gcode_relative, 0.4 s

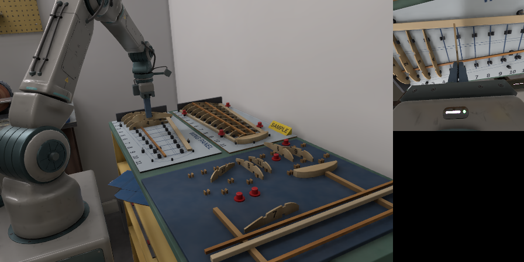R 399 413 80, 0 -1 -100, -9 -100 1, 2. Base. Camera 161 -663 387, 34 88 -34, 92 -39 -7

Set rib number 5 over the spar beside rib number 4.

G91 G1 X0.3 Y24.5 Z-29.8 A0.0 B0.0 C4.2 S0.0
